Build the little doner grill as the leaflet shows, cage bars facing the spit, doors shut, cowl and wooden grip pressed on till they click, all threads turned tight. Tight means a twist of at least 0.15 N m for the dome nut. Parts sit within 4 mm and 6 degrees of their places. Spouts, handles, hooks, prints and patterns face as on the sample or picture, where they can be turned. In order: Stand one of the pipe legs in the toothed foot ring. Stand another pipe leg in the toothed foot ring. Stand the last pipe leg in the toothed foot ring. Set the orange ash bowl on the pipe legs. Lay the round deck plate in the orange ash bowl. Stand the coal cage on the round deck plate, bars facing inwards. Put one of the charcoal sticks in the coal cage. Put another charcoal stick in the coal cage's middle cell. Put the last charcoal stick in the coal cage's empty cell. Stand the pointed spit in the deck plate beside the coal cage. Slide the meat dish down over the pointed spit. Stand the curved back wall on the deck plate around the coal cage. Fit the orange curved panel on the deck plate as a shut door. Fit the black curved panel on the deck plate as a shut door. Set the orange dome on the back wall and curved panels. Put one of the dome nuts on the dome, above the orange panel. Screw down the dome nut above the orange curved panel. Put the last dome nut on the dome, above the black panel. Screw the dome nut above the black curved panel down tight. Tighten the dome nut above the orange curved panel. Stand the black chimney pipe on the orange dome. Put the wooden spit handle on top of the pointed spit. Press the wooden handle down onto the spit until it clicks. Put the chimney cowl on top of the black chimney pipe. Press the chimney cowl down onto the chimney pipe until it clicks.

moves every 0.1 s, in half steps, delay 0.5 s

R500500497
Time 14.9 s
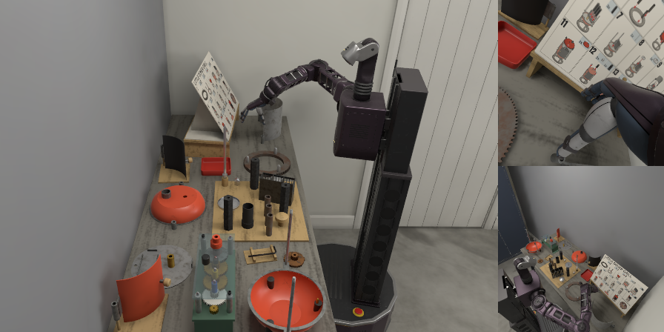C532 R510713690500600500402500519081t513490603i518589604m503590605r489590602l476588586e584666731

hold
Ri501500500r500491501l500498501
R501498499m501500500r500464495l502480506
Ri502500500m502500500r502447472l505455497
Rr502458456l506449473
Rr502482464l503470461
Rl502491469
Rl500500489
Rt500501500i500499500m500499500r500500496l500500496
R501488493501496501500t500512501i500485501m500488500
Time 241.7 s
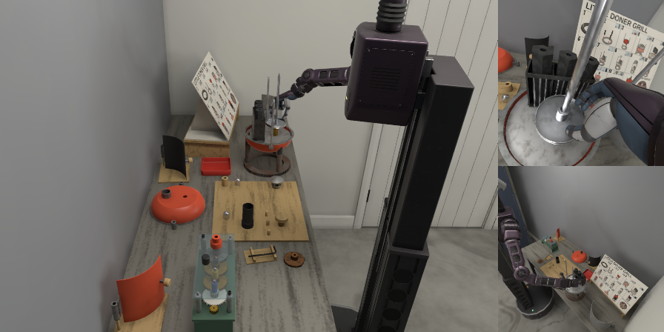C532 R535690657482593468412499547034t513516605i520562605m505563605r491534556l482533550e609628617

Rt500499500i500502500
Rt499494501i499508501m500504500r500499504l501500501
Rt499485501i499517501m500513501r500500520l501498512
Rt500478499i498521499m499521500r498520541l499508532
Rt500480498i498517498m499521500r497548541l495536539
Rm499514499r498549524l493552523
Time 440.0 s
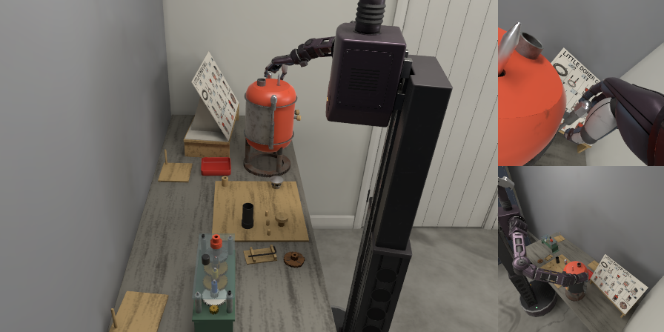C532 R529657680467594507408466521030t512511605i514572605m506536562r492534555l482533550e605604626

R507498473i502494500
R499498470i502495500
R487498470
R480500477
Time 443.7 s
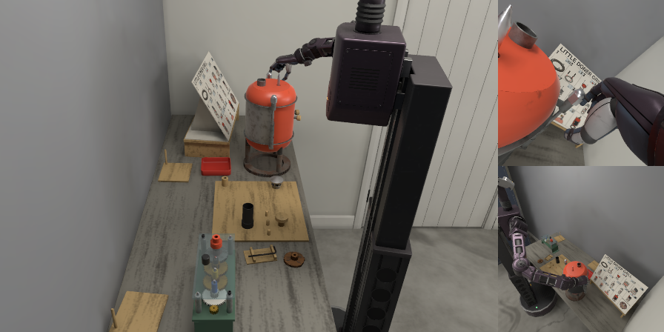C532 R533658683467594508409466522029t512511605i512569605m506536562r492534555l482533550e606605625

R496500484i500502500
R497500486i499503500
R496498487i499504500
R493498487
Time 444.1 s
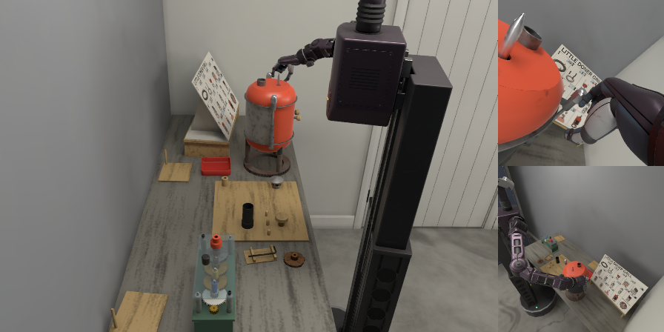C532 R536658681467594508409466522027t512511605i513565605m506536562r492534555l482533550e609605624

R489498489i500504500
R486498489
R484498490
R484500493i500505500
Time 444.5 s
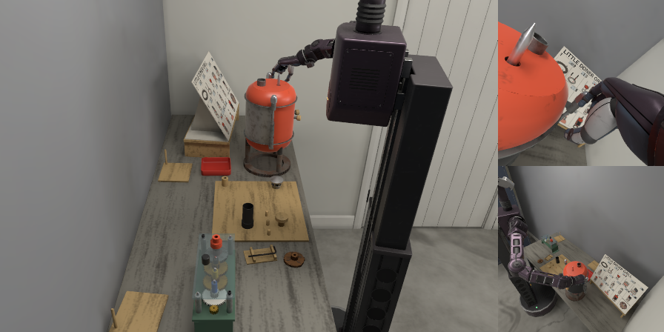C532 R535658678467594508409466521027t512511605i513565605m506536562r492534555l482533550e611605623

R483500497i500506501
R483498500i499507501
R483498503i499507500
R484500507i499506500
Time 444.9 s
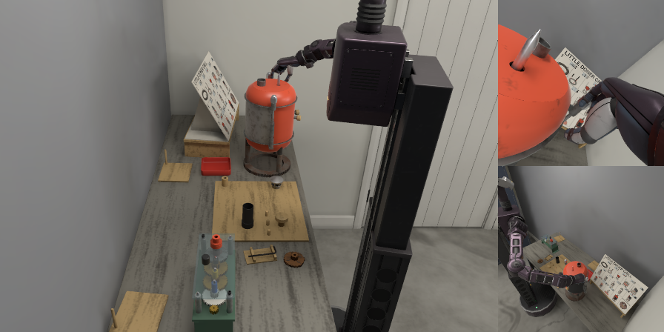C532 R534658677467594508409466521027t512511605i513565605m506536562r492534555l482533550e611604623

R487500510
R490500510
R492498511i498503499
R496498513i498501499
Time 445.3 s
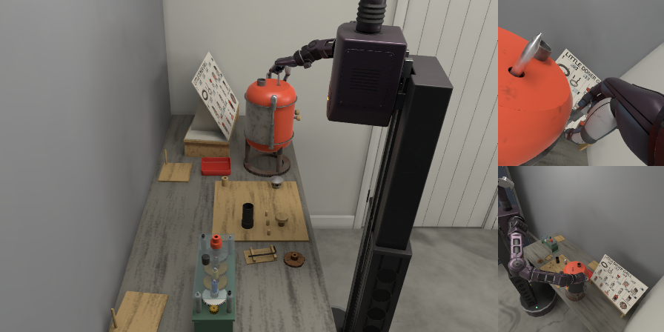C532 R532658676467594508408466521028t512511605i513567606m506536562r492534555l482533550e610604623

R499500513i498499499
R503500511i498497500
R504498510i499496500
R506498508i499495500
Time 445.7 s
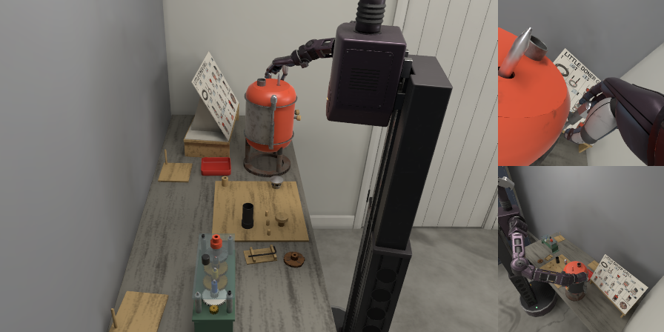C532 R529658678467594507408466521030t512511605i513571606m506536562r492534555l482533550e608604625

R507498507i500494500
R511498506i500494500
R513498504i500493500
R514500503i501493500
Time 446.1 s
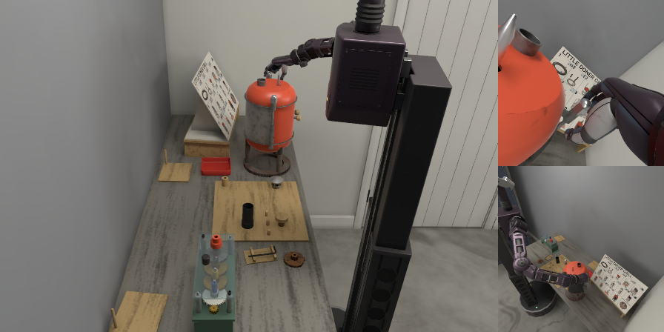C532 R529658680467594507408466521031t512511605i512573605m506536562r492534555l482533550e605605625

R513498499i501493500
R514498494i502493500
R513498493
R513500490i502494500
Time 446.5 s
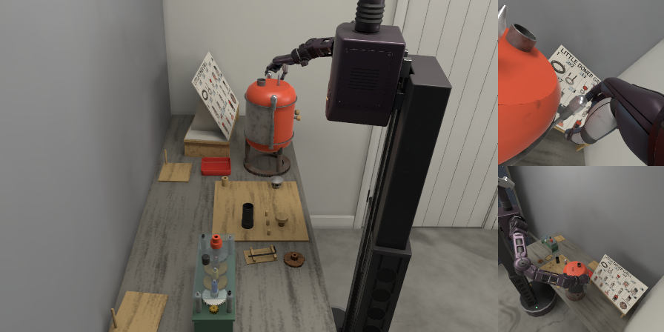C532 R530658683467594508408466521030t512511605i511571605m506536562r492534555l482533550e605605626

R510500487
R510500484
R507498484i501499500
R504498484i501501500
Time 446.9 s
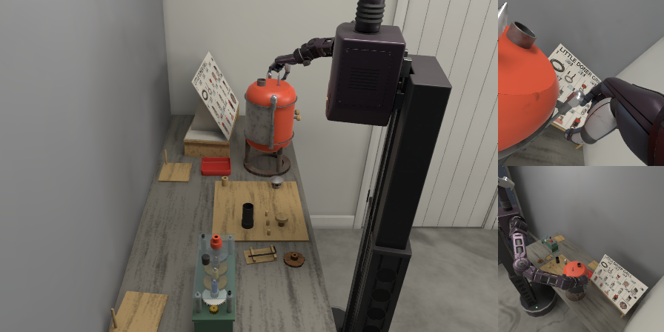C532 R533658683467594508409466522028t512511605i511568605m506536562r492534555l482533550e606605625

R501500484i500504500
R497500486i499504500
R497498486i499504500
R496498484
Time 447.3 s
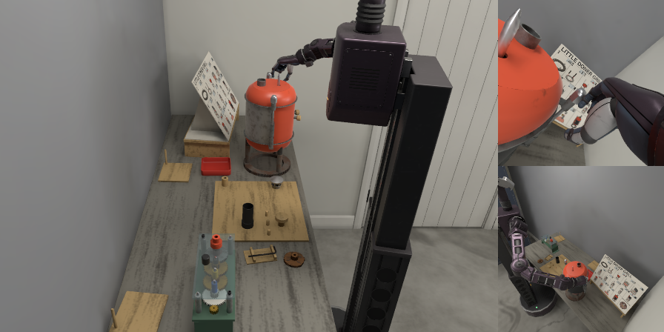C532 R535658682467594508409466522026t512511605i513562605m506536562r492534555l482533550e608606624

R491498486i500504500
R487498487i500504500
R486498489i500505501
R487498490i500506501
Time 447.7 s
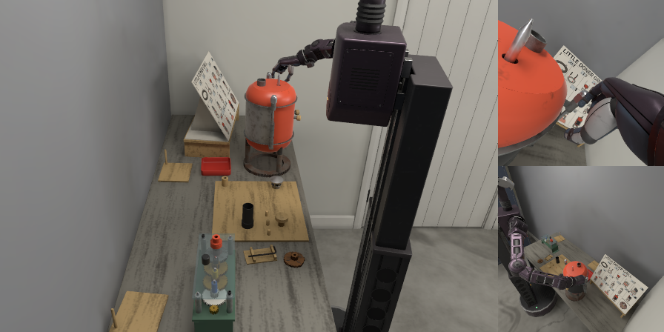C532 R535658679467594508409466521027t512511605i513565605m506536562r492534555l482533550e610606623

R486500494
R484500499i500505500
R484498501
R483498503
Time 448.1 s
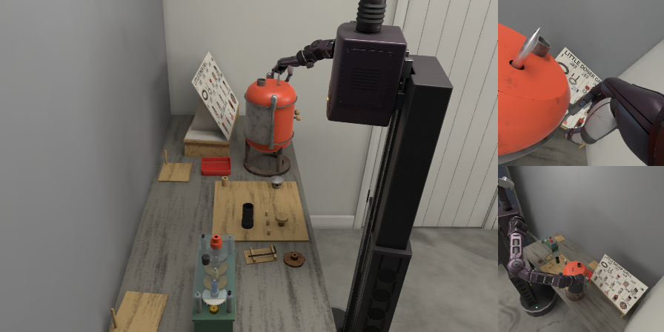C532 R534658677467594508409466521027t512511605i513565605m506536562r492534555l482533550e611605623

R486500506
R489500509i498505499
R490500510
R490498513
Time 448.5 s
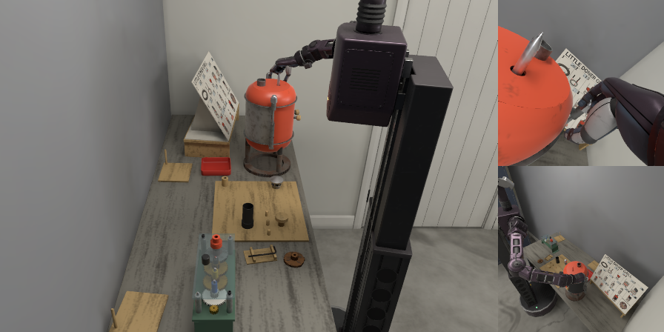C532 R532658676467594508408466521028t512511605i513566606m506536562r492534555l482533550e611605623

R493498513i497503499
R499500513
R503500511i498499500
R504498513i498497500
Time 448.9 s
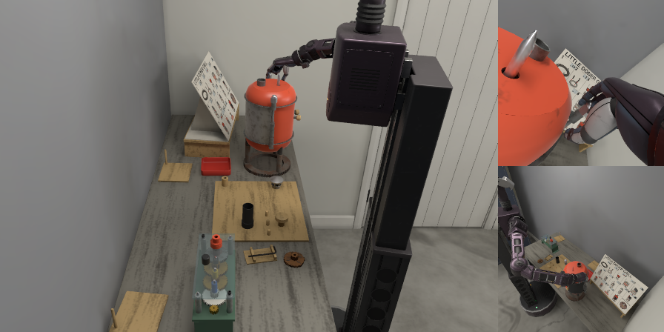C532 R530658677467594507408466521029t512511605i514568605m506536562r492534555l482533550e609605624

R506498511i499496500
R507498510i499494500
R511500506i500493501
R511498503i501494501
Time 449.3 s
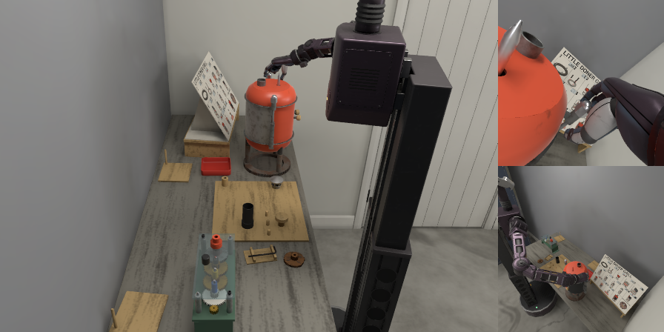C532 R529658679467594507408466521031t512511605i512573605m506536562r492534555l482533550e606605625

R510498501
R510498499i502494500
R513498496
R514498494i502494500
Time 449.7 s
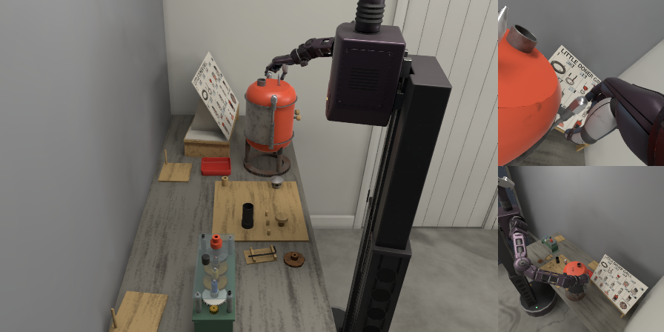C532 R530658682467594508408466521030t512511605i511571605m506536562r492534555l482533550e605605626

R514498491
R513498487i502494499
R510500484
R507500484e508494497
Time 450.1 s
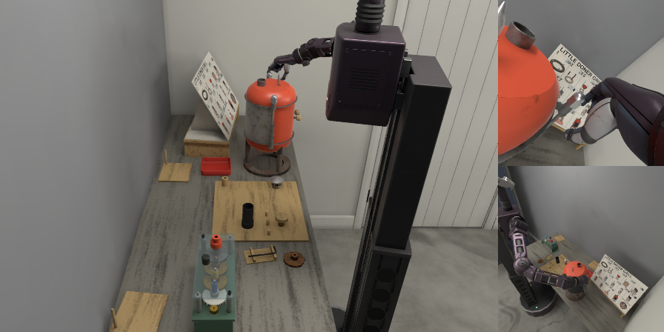C532 R532658683467594508409466521029t512511605i511569606m506536562r492534555l482533550e605606625

R504498484i501501500e508492497
R500498486i500504501e507498496
R497500486i499504501e507500496
R497498486i499504501e506498497
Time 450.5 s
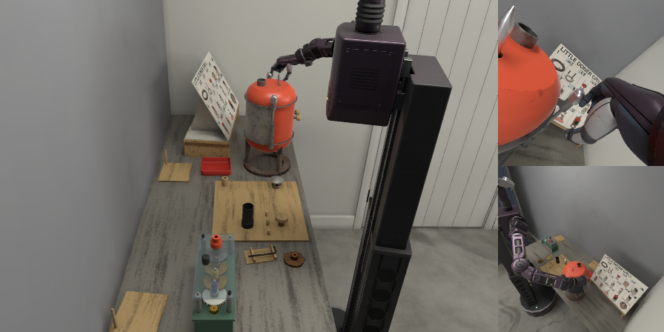C532 R534658682467594508409466522027t512511605i512564605m506536562r492534555l482533550e607606624

R496498484i500504500e506498497
R491498483i500504500
R489498486i500504500
R487498490i500504500
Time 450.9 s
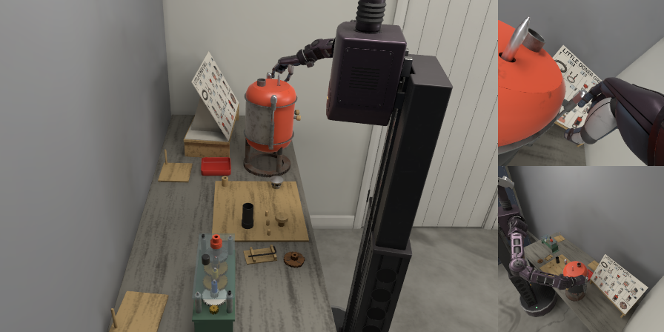C532 R535658680467594508409466521027t512511605i513564605m506536562r492534555l482533550e609605623

R489500492i500504500
R487500493
R484498496i500505500
R483498500
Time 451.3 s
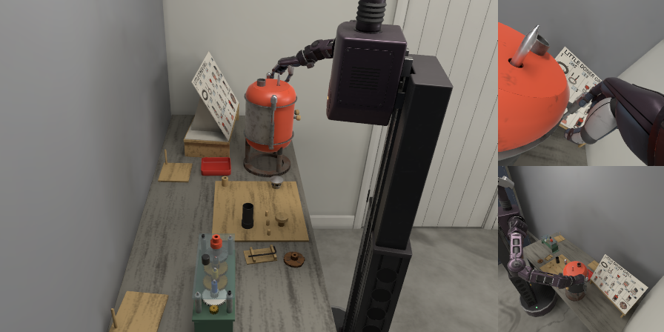C532 R535658677467594508409466521028t512511605i513566605m506536562r492534555l482533550e611604623

R482498501i499507500
R483500506
R486500509i498508500
R489500511i498508500
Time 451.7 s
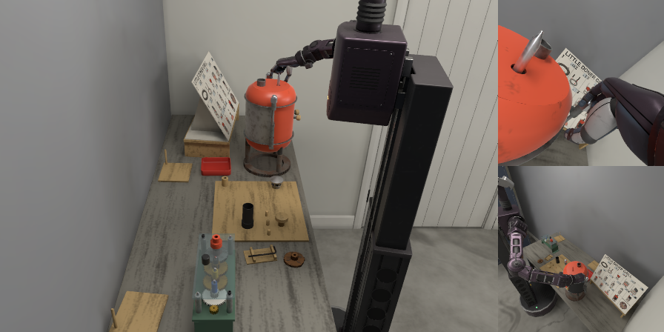C532 R533658676467594508409466521027t512511605i513565605m506536562r492534555l482533550e611604623

R490498513
R493498516
R497498514i497503499
R500500514
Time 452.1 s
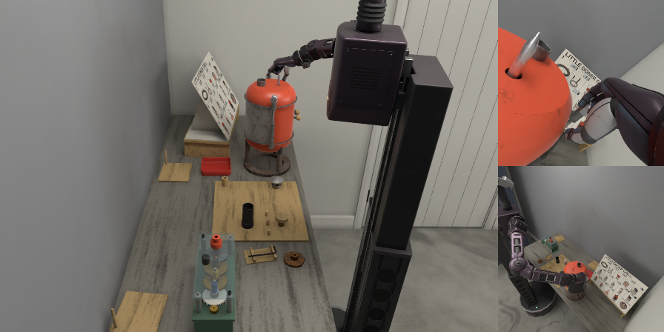C532 R531658676467594507408466521027t512511605i514566605m506536562r492534555l482533550e609604624

R500500492i498498500
Ri500496500
Ri500495500
Ri501494500
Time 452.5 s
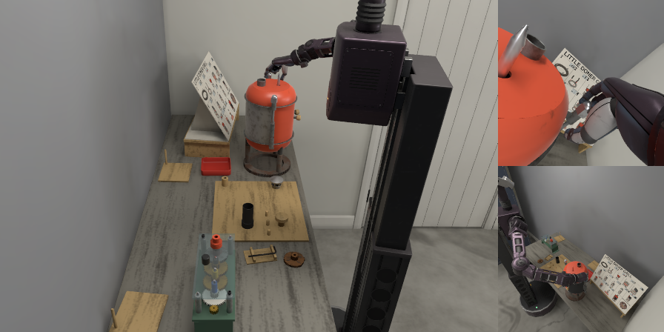C532 R529658679467594507408466521031t512511605i514573606m506536562r492534555l482533550e606604625

Ri501492501
Ri502492501
R497498500i502491500
R486498506i502491500
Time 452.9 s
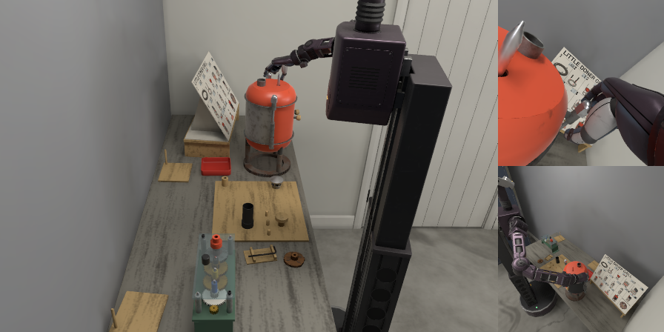C532 R529658679467594508408466521032t512511605i510574605m506536562r492534555l482533550e607604625

R480496509499500496500i502491500
R483494511499498487500
R489492509497496480500i500501500
R494490503496494470500i499504500
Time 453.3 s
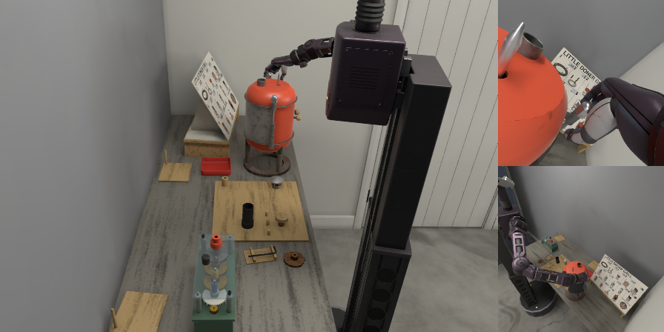C532 R528658679467594508408466521031t512511605i511572605m506536562r492534555l482533550e607604625

R496490499494494466500i499504500
R493492496493494467500
R493492496496494473500i500501500
R496494496497496480500
